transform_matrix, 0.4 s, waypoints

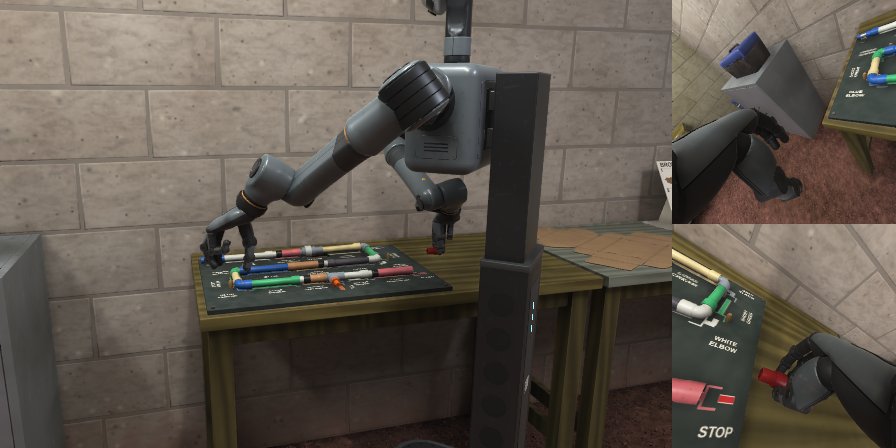R 143 -225 80, 1 -3 -100, 39 -92 3, 8, tips 17 33 123, 25 68 125, 6 48 124, -14 43 56. L 385 456 184, 0 1 -100, -99 -14 0, 56, tips 16 -11 123, 27 -83 124, 6 -83 124, -13 -40 67. Base. Camera -360 1380 543, 46 -86 -23, -88 -47 0
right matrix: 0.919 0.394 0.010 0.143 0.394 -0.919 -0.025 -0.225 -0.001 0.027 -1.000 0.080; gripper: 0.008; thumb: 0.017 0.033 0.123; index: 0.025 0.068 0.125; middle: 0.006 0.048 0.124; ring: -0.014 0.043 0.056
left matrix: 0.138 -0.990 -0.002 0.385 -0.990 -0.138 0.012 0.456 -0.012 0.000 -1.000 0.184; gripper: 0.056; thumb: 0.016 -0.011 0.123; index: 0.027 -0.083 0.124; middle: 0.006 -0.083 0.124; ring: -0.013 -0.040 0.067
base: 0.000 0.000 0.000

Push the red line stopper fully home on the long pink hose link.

right matrix: 0.829 0.559 -0.003 0.183 0.559 -0.829 -0.005 -0.204 -0.005 0.003 -1.000 0.061; gripper: 0.001; thumb: 0.019 0.045 0.120; index: 0.024 0.058 0.122; middle: 0.006 0.046 0.123; ring: -0.013 0.043 0.056
left matrix: 0.138 -0.990 -0.001 0.385 -0.990 -0.138 0.012 0.456 -0.012 0.000 -1.000 0.185; middle: 0.006 -0.084 0.124
base: 0.000 0.000 -0.001
